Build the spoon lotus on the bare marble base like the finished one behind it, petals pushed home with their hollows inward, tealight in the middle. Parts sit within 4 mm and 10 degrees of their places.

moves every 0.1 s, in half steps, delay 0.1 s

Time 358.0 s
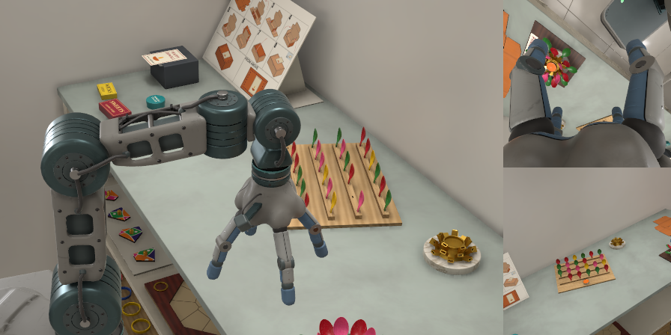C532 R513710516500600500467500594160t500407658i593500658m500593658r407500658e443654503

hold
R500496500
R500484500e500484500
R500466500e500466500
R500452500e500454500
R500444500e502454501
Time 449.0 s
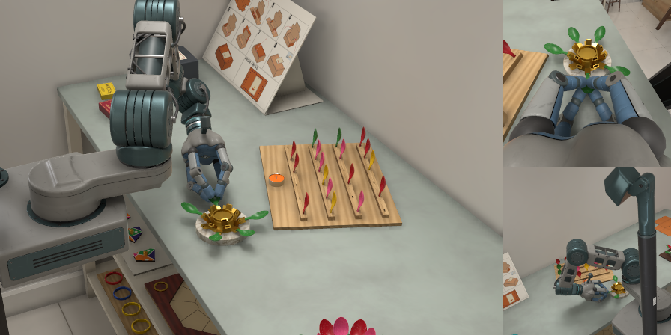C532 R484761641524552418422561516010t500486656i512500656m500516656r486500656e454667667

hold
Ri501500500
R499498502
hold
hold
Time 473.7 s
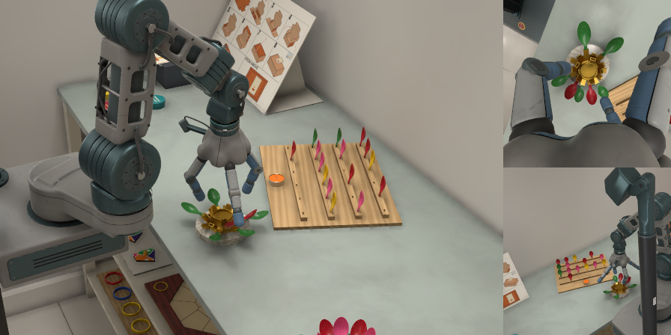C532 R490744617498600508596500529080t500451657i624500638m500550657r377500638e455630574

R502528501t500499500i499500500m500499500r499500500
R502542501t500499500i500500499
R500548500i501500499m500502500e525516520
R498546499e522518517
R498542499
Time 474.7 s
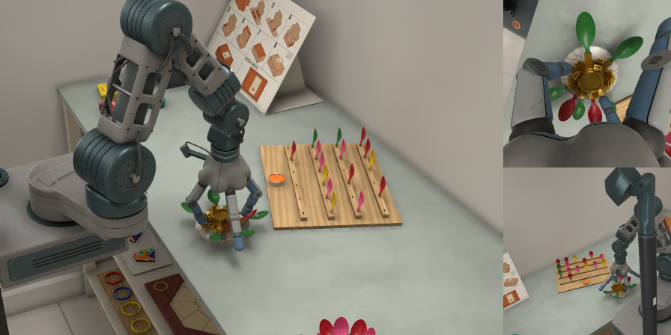C532 R491759617498600508596500529073t500454657i625500638m500546657r376500638e464635583

Rt500505500m500496500
Rm500496500
Rt500504500m500496500
Rt500501500m500496500
Rt500499500m500496500
Rt500504499i499500501m500494499
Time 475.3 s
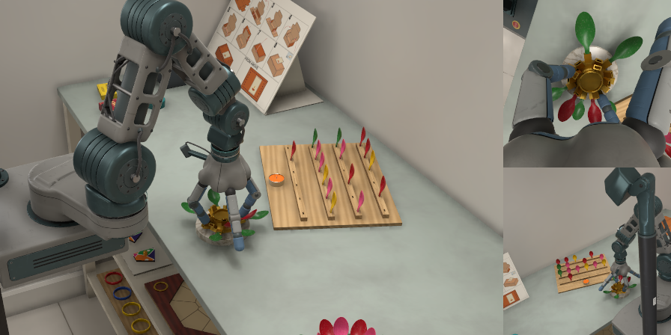C532 R491759618498600508596500529063t500458657i624500638m500541657r376500638e464635583

Rt500511497i494500505m500485496r503500503
Rt500517495i493500506m500477492r507500506
Rt500516494i493500506m500476491r507500506
R500498500500506500500t500517495i493500505m500475491r507500506
R499498502500516500500i493500505r507500505
R498498501500528500500i493500505r507500505
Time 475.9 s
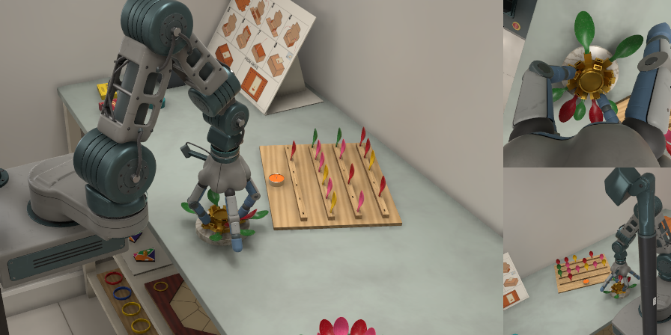C532 R490760617498600508597500525058t500462657i614500646m500539657r385500646e464635583

R496498501500542500500t500515495i493500505r507500505e488502490
R496498501500558500500i493500505r507500505
R494496500500570500500i493500504r507500505
R496498501500576500500i493500504r504500502e483498495
R495498503501578498500i494500503r501500500
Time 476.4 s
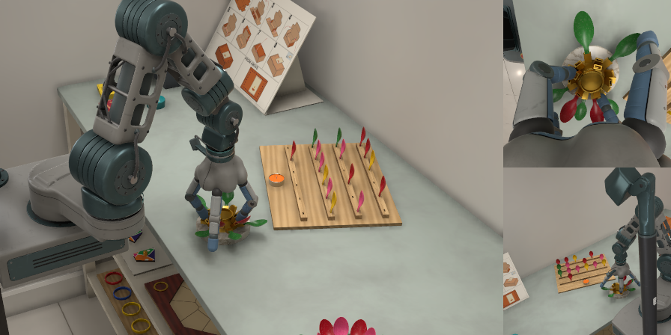C532 R489760618502600508596500473058t500462657i604500652m500539657r394500652e461635582

R494498500501578498500i494500503r499500499
R494498505502578501500i495500502r503500502
R496498507502578501500i496500502r505500503
R494498505500578500500e488502505
R494498505500578500500r501500500
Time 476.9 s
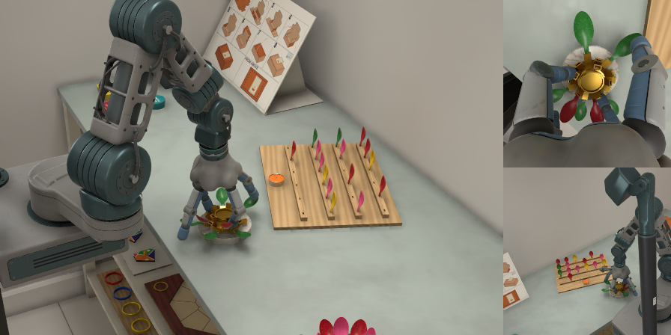C532 R488760619507600505556500417058t500462656i598500656m500539657r398500654e458635583

R496496505500578500500
R498498506500572500500r501500500
R498498506500564500500r503500501
R499496504500550500500r504500502
R499498504500534500500m500476491
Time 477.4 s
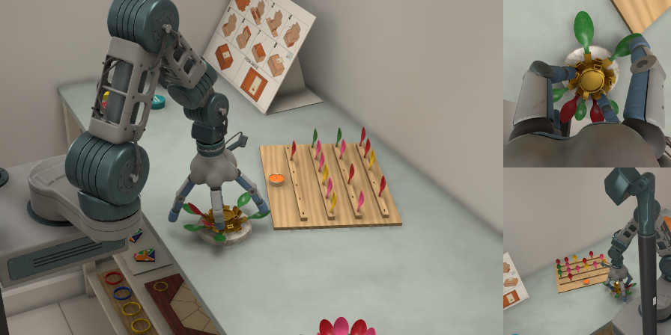C532 R488760620509600500500500400058t500462656i597500656m500539657r400500655e458636586

R499498502500520500500t500507498m500488496r501500500
Rt500499500m500501500r498500499
Rt500498500m500502500
Rt500496500m500504500
R500498500t500491500i509500495m500508500r491500495
Rt500490501i517500490m500509500r486500491
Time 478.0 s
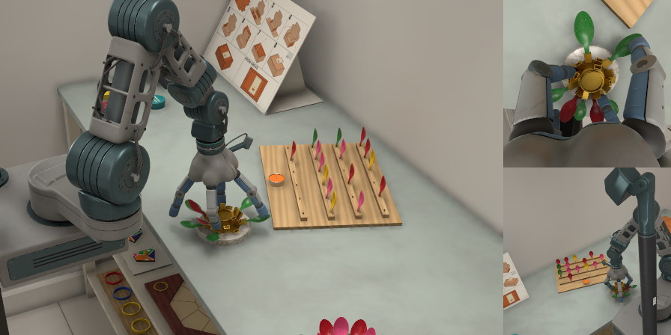C532 R488759620509600499491500400065t500459657i597500656m500543657r400500654e458636586

Rt500493501i518500489m500506500r485500491
Ri517500488r487500491
R500494500i511500491r489500492
R500482500i508500493r492500493
R500464500i505500496
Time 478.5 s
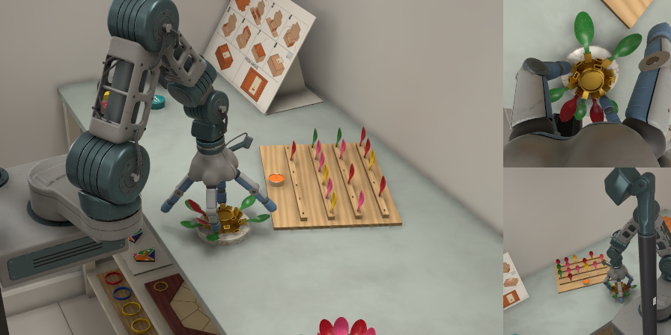C532 R488758620509600499491500400080t500450658i620500641m500550657r380500642e457635585

R500448500
R500446500
R500452500r499500499
R500466500
hold
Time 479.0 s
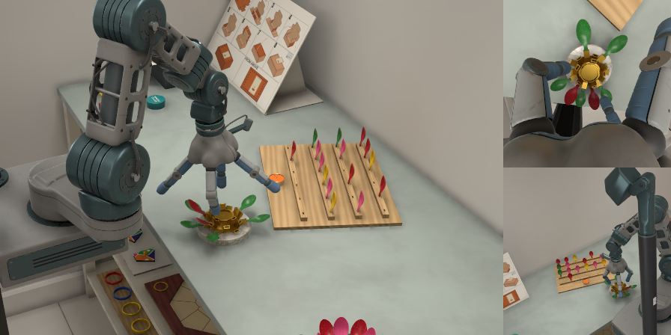C532 R488746620509600500491500400080t500450658i624500638m500550657r376500639e452631577

hold
hold
hold
hold
Rt500493502i495500504m500507502r505500504
Rt500479503i485500511m500522504r515500511
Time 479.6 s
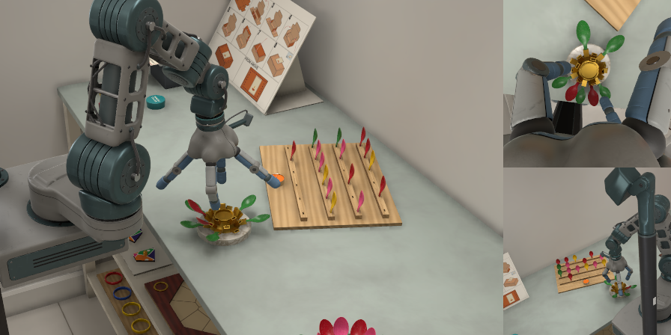C532 R488745620509600499491500400081t500450658i624500638m500550657r376500638e452631577

Rt500468502i476500516m500531502r524500516
Rt500465498i475500515m500537498r525500515
Rt500476497i482500510r518500510
hold
hold
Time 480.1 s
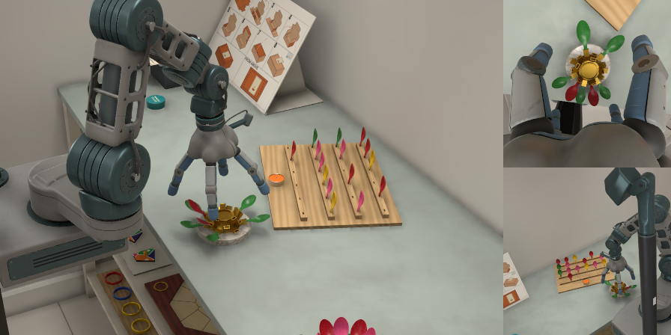C532 R488745620509600499491500400160t500409658i596500656m500590658r404500656e452631577

hold
R503476505500498500500t500507499i492500500m500493499r508500500
R508452515500490500500t500512500i487500500m500488500r513500500
R530452546498470499500m500488500
R553466580496448501500t500511500i489500500m500489500r511500500
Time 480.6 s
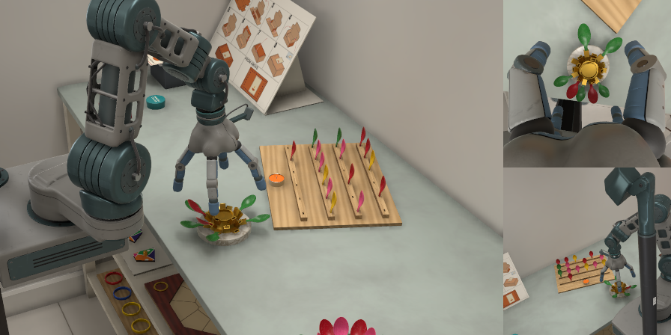C532 R489739622509600500497500400150t500416658i585500658m500585658r415500658e452631576

R568484602492430500500t500511500i489500500m500489500r511500500
R571492605492418500500t500510500i489500500m500489500r511500500
R569498600492412498500t500510500i489500500m500489500r511500500
R565502597492408498500t500510500i489500500m500489500r511500500e548532579
R563504592492408498500t500510500i489500500m500489500r511500500e545538574
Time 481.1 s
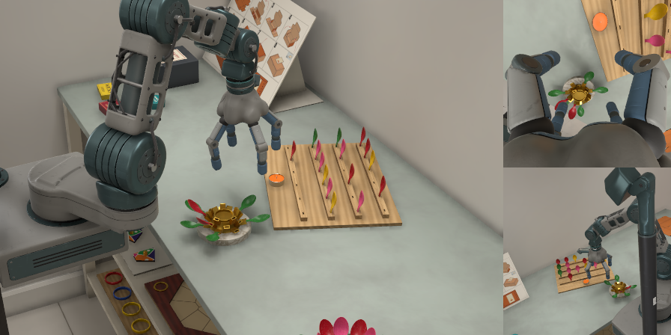C532 R506736648509600499561494421118t500431658i570500658m500569658r430500658e466637598

R561504589492408498500t500510500i489500500m500489500r511500500
R562504587492406498500t500511500i489500500m500489500r511500500
R561506589492406498500t500511500i489500500m500489500r511500500
R561506591492408498500t500512500i488500500m500488500r512500500
R563508592492408498500t500513500i488500500m500488500r512500500
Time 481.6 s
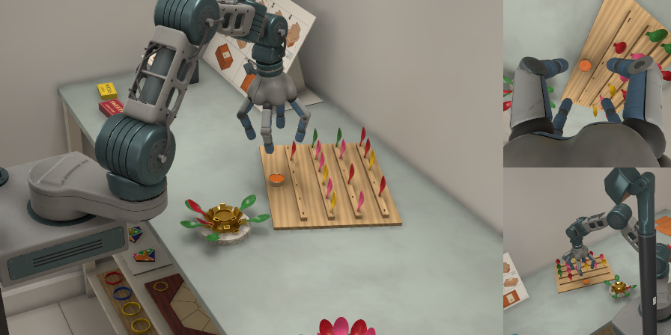C532 R522737671510600500599490493086t500448658i554500658m500553658r446500658e478647619

R567512597493408496500t500513500i488500500m500487500r512500500
R570514600493410496500t500514500i487500500m500487500r513500500
R569518600493420496500t500512499i487500499m500487499r513500499
R564524594493434496500t500507499i488500499m500494499r512500499
R547536566497456497500t500504500i494500500m500494500r506500500
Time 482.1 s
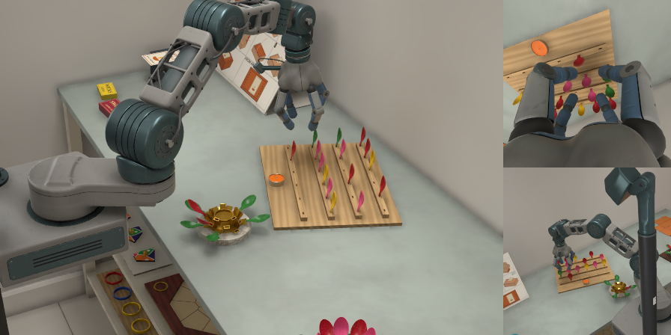C532 R539740697511599501575491565048t500468658i536500658m500535658r464500658e488663644

R529542536499476498500t500502500i495500500m500495500r505500500
R516528511501490498500t500504498i495500498m500493498r505500498
Rt500501500i498500500m500498500r502500500
R499500502501500498500
hold
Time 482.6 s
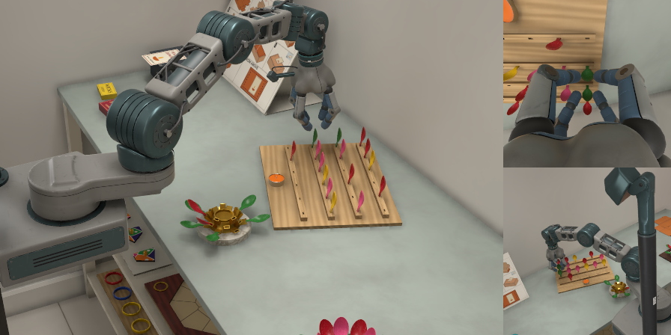C532 R544747704511599501563492577038t500472657i529500657m500529657r471500657e490669650

Rt500499500
R501504498t500505500i495500500m500495500r505500500
R502510499
R502516501t500505500i495500500m500495500r505500500
R502518501498500499500t500502499i497500499m500496499r503500499
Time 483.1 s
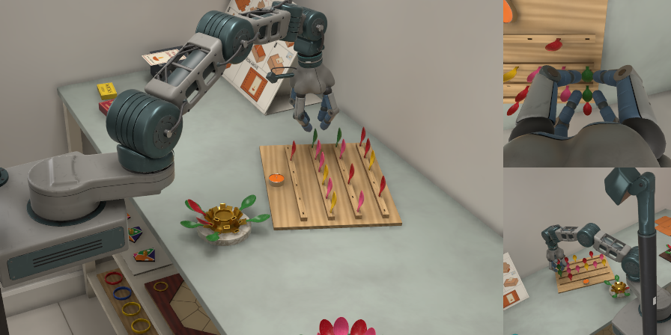C532 R544748704512599501564491577032t500475658i526500657m500526657r474500657e490670650

R500518500t500505498i492500497m500492497r508500497
R502516501t500501500i499500500m500499500r501500500
R502516501t500499501
R502516501e502516499
R500516500t500504501i497500501m500497501r503500501
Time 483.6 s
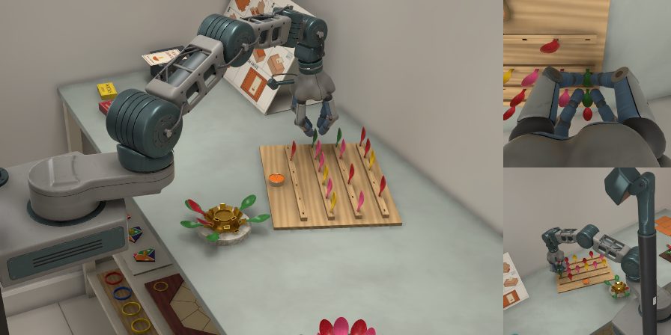C532 R545753704512599500564492577026t500477657i522500657m500522657r478500657e491673651

R502514501t500505500
R502510499t500506500i496500500m500496500r504500500
R502508501t500505500i495500500m500495500r505500500
Rt500503498i496500498m500496498r504500498
Rt500502500i497500500m500497500r503500500
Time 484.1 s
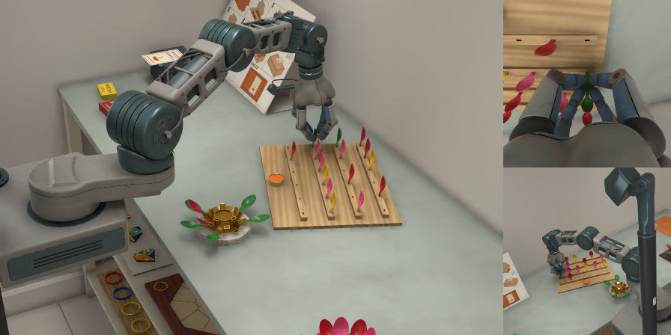C532 R545756704512599500563492577015t500484658i518500657m500518657r482500657e491675651

Rt500503498i497500498m500497498r503500498
Rt500503499i497500499m500497499
Rt500503499r503500499
R498498499
R496494499i497500499m500497499r503500499
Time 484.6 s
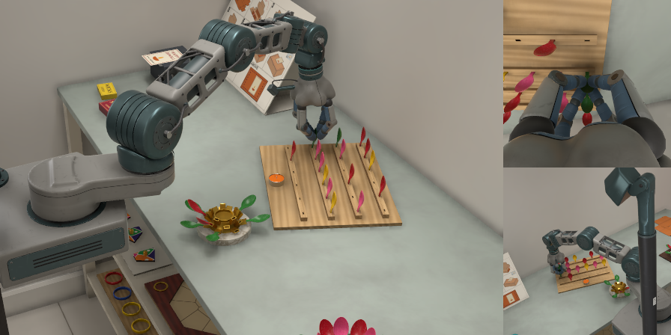C532 R545756704512599500564492577011t500486657i515500656m500515656r485500656e491675651

R494490498t500502499m500496498
R496482499r503500498
R498470499
R499456502t500502499
R500448500
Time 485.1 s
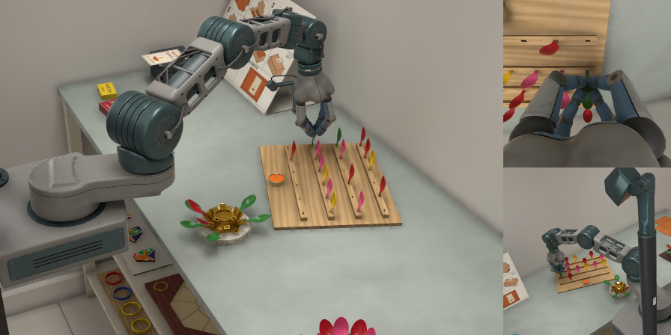C532 R544751704512599500564492577009t500486657i514500656m500515656r486500656e490671650

R496444486502502501500
R489442461505506504500m500497499
R480452427510512509500
R472476396516518515500t500503499i497500499r504500499
R466500377523524521500i496500498m500495498r505500498
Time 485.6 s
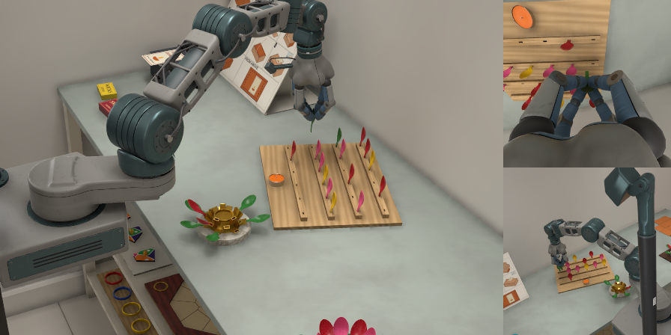C532 R541738694509599505568490573009t500487656i514500656m500515656r486500656e490658633

R459510371527528529500t500503498i495500497m500494497
R457514370530532534500
R458516373530534538500r505501497
R461516372529534542500i496501498
R461518372529536544500e521504381
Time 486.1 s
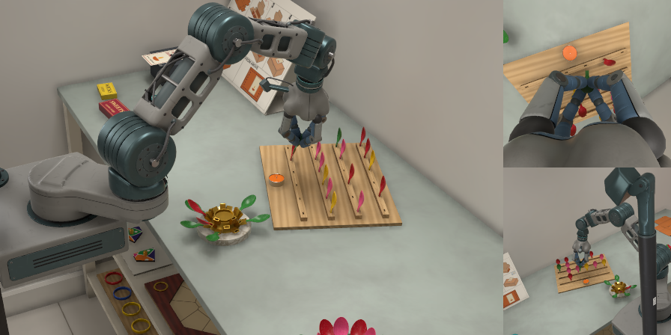C532 R531740662488595528587496549008t500487656i513500655m500514656r486500656e491649599

R461520372526536547500r505501498e526518385
R461522372525534549500
R463526372523530551500
R462526374523528551500
R460526373519524549500
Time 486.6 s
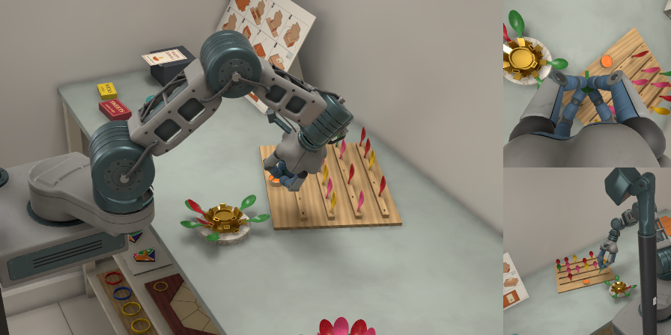C532 R521745630465577553594526524008t500487656i513500655m500514656r486500656e499655571

R458528373515522548500
R458534381512518543500
R456540387512514537500
R458546417508510529500i497501498m499495497r505501497
R465550463503506518500
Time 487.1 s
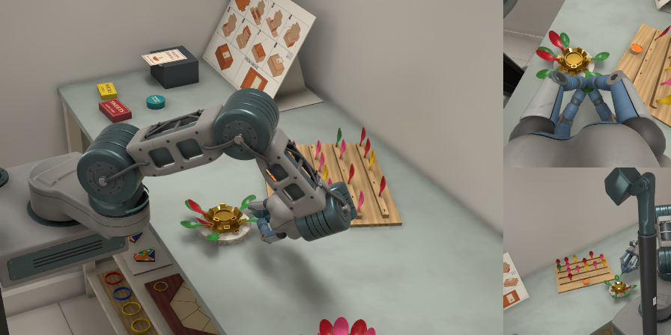C532 R511753599451553569581557513008t500487656i513500655m500514656r486500656e504672546

R478542498502500509500
R490522505t500502500i497501499m499496498r505501498
Rt500501500i498501500m499496499r504501499
R500500500498500499500i499501500m499497499r503501499
Ri499501500m499497499r503501499
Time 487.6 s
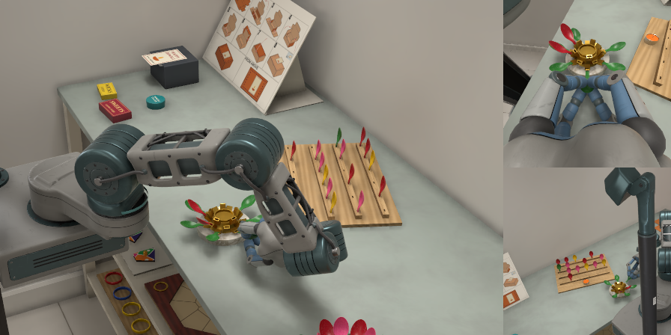C532 R507760597449549570578562513008t500487656i514500656m500514656r486500656e505677544

Ri499501499m499497498r504501498
Ri499501499m499497498r504501498
R498500506499500498500
R495500511
R493500510499500498500i499501499m499496498r504501498
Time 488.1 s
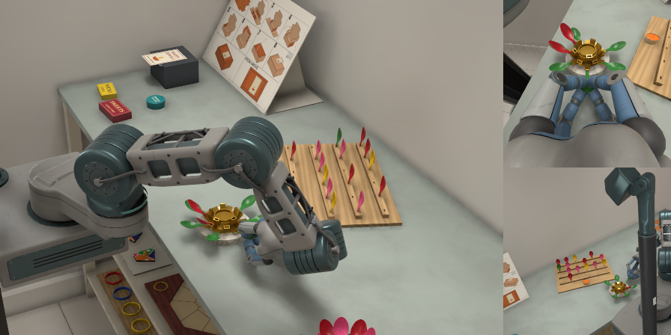C532 R506760598449550570578561513008t500487656i514500656m500514656r486500656e504675545

R496502505i499501500m499496499r504501498
R497504503i499501500m499496499r504501498
R496506505i499501500m499496499r504501498
R496504505i498501499m499496498r504501498
R496502505i498501499m499496498r504501498
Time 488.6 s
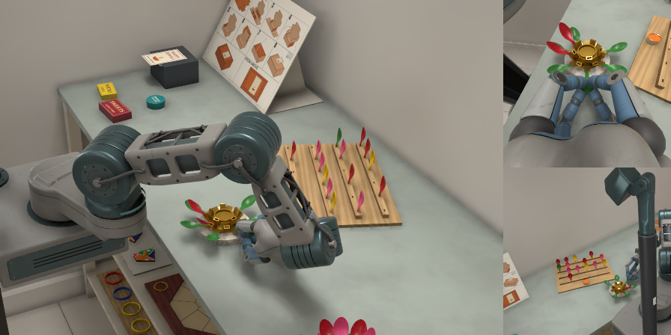C532 R505761600450551570579561512008t500487656i514500656m500514656r486500656e504675546

Ri499501500m499496498r504501498
Ri499501500m499497498r504501498
Ri499501500m499497498r504501498
Ri499501499m499496498r504501498
Ri499501499m499496498r504501498
R499500504t500504498i495502497m499493496r507502496
R496502505498500499500t500505497i492502496m499490495r510502495
R496502507t500505497i492502496m499490495r510502495
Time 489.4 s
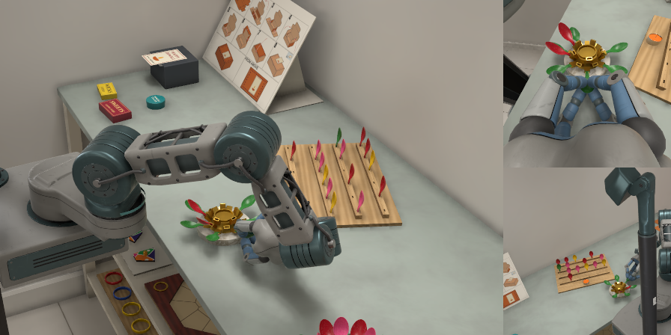C532 R505761600450551570579561512007t500488656i514500655m500514656r486500656e504674547

R496502507t500506497i491500495
R494504507t500507497i489500495m500489494r511500494
R494504507t500508496i488500493m500487493r513500493
R496504507i487500493r514500492e496504501
Rm500486493e498502501
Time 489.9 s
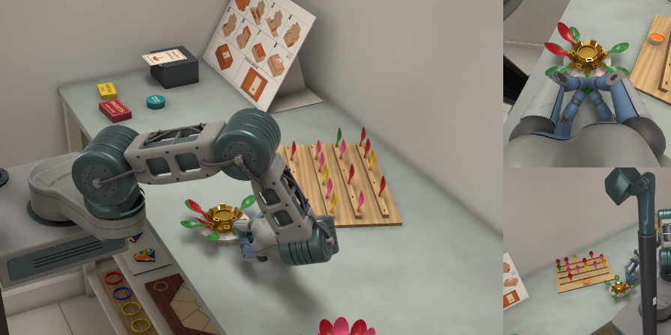C532 R504762602450552569579560512005t500489655i512500655m500513655r487500655e503674547

hold
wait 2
Rt500506497i491500495m500490495r510500495
R499500502t500502499i497500498m500497498r503500498
R500500500t500499500i501500500m500501500r499500500
Rt500497500i503500500m500503500r497500500
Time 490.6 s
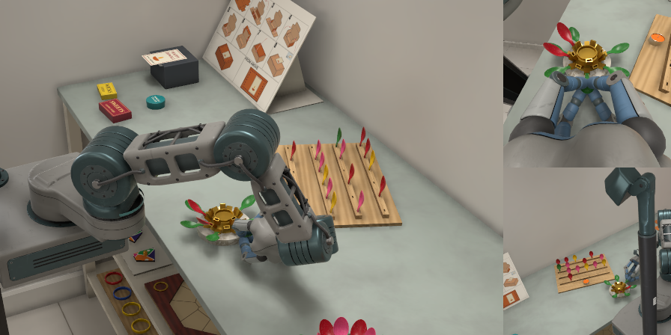C532 R504762602450552569579561512008t500488655i513500655m500515656r485500656e504674547

Rr498500500
hold
hold
hold
R501498498
Rr501500499
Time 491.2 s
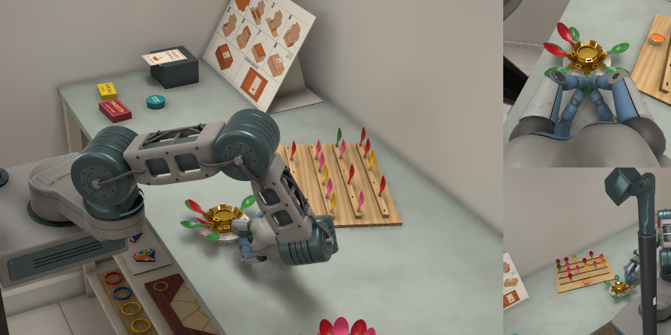C532 R504762602450552569579561512012t500486655i515500655m500516656r484500656e504674547

R501498498
R504496495
R507492490
R514486481
R519478478501500498500t500495501i504500501m500503501r495500501
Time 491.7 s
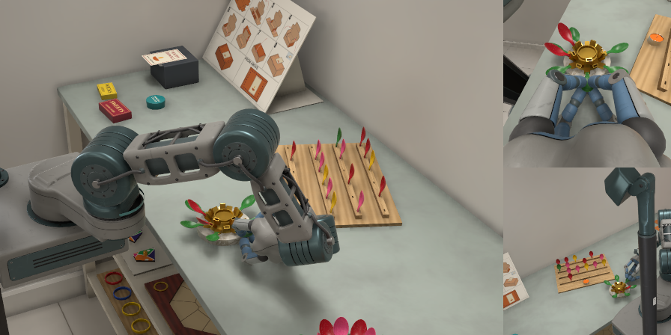C532 R505760600450552570579560512012t500486655i515500655m500516656r484500655e503674546

R531462495500498494500t500493501i506500502m500505501r494500502
R539446522497496489500t500493501i507500502m500506501r494500502
R548450564494492477500t500495501r496500502
R551464601493490467500i503500501m500503501e493444581
R552474622490486457500i502500501r498500501e482444595
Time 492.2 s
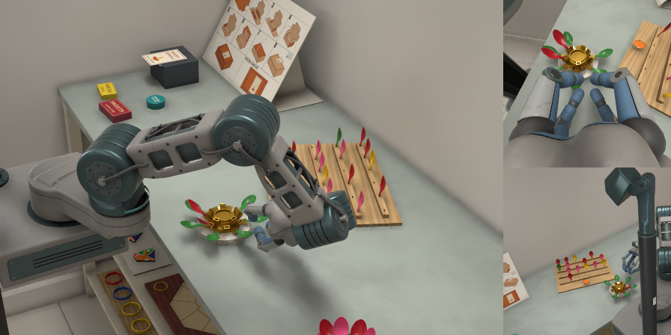C532 R515750607454559566585551513025t500478657i522500657m500522657r478500657e503664556

R551478624487484452500
R549480623484480449500
R550482626482478447500
R550484627479474444500
R548486627475472443500
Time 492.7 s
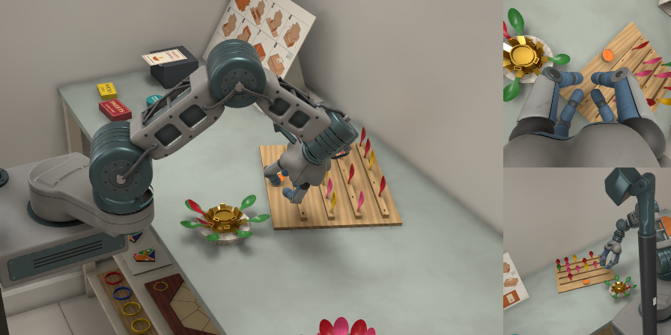C532 R528746639475583551596513526027t500477657i523500658m500523657r477500658e495651582

R548486627473470444500
R550488627470468447500
R550490627469468451500
R550492627467470455500e487526628
R550494627467472457500e489544635
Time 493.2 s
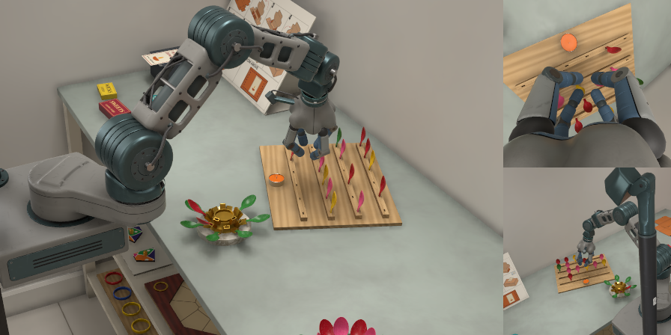C532 R541743671505597526583481553027t500477657i523500658m500523657r477500658e490651612

R550496627468474461500e492554646
R550502626470476468500
R549510615473480473500
R539526580480488482500
R528536546489494488500
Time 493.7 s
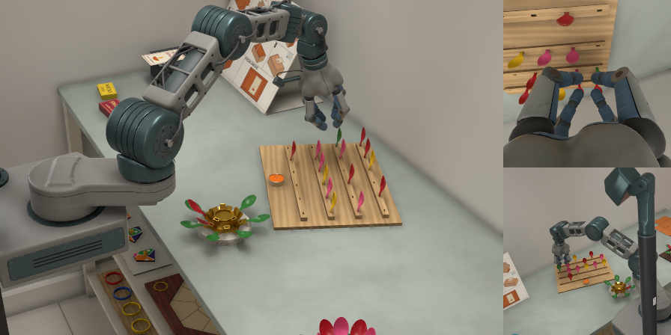C532 R554743702529596506562477575027t500477657i523500658m500523657r477500658e489667648

R519528514
R510512503
hold
hold
hold
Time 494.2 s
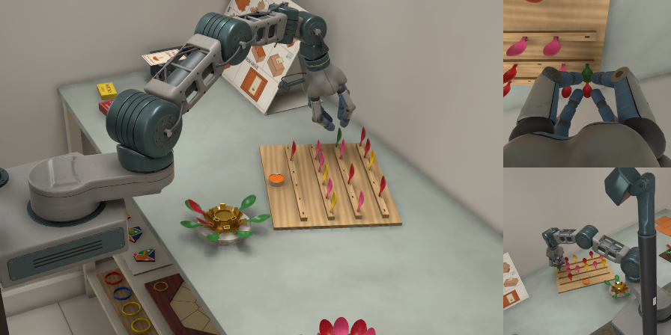C532 R557747705532595503560477576027t500477657i523500658m500523657r477500658e489671652

hold
R512514501
R522526502
R518536501
R506532502t500504500i495500500m500495500r505500500
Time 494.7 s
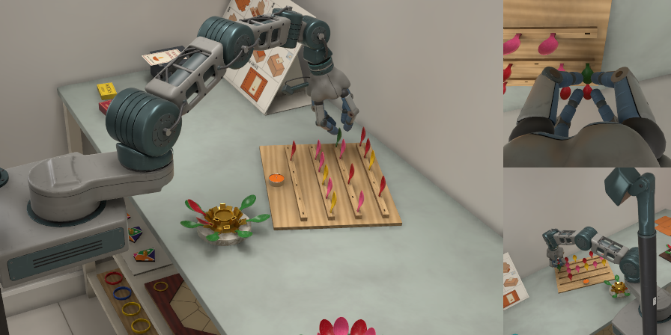C532 R560752706532595503561477576027t500477657i523500658m500523657r477500658e491675654

R500524500
R500518500t500504500i495500500m500495500r506500500
R500510500t500504501i495500500m500495500r505500500
Rt500501500i497500499m500498499r503500499
Rt500502498i494500497m500495497r505500497
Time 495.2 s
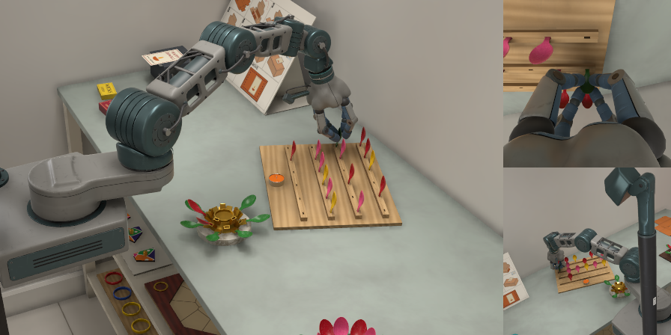C532 R560756706532595503560477576015t500482658i517500658m500517657r484500658e491677654

Rt500501498i497500498m500497498r503500498
R501500498t500503499i495500498m500496499r504500498
hold
R496500499m500496499r504500499
R490498499t500502499i496500498m500495498r505500498
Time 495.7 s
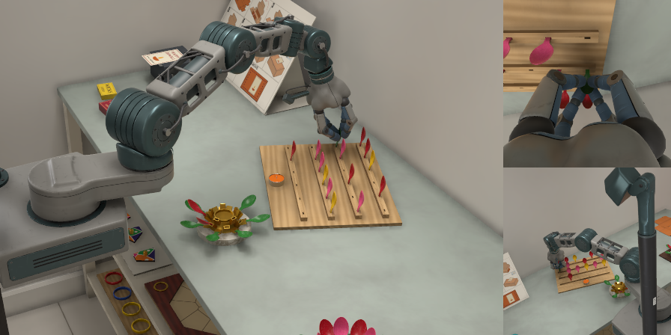C532 R560756705532595503561477576012t500484656i514500656m500515657r485500656e491677654

R488492499t500502499
R492484500
R496474501i497500499
R498464499
R498454499
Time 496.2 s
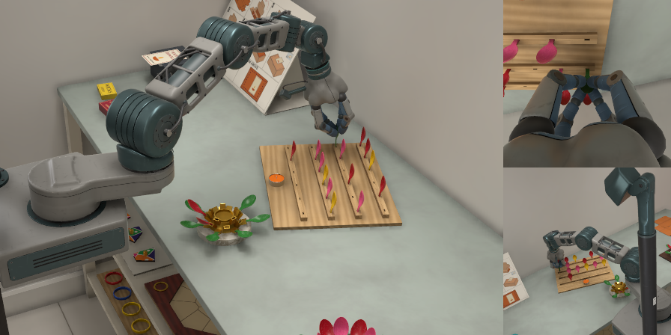C532 R558751705532595503560477576011t500485656i514500656m500514656r486500656e490673653

R497446497498498499500
R477438485492492500500
R451440469483484501500
R420462445467472505500t500502499m500495497
R400488431451458510500t500503499i496500498m500494497r505500498
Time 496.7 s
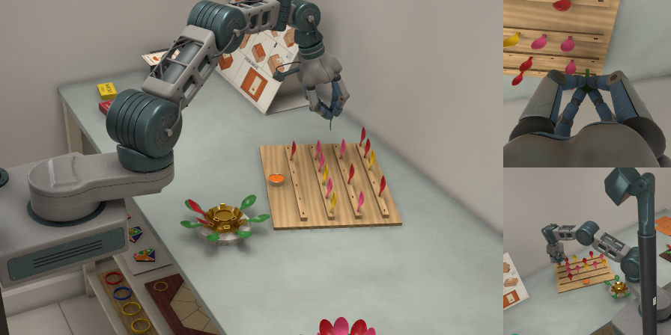C532 R549737699531595496551487585010t500485656i514500656m500514656r486500656e483661650

R389506425437446517500i495500498m500493497r506500498
R385514424431440523500
R383520424426436530500r506500497
R383522422424436538500
R383524422424438546500
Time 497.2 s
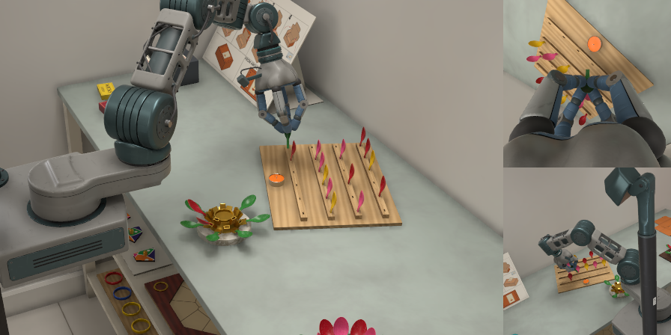C532 R520740678525586456497546589009t500485656i513500656m500514656r487500656e468654660

R385528422426442553500
R388534421431448557500
R390538419435456556500
R399550418443464552500e463544539
R415560422452472548500
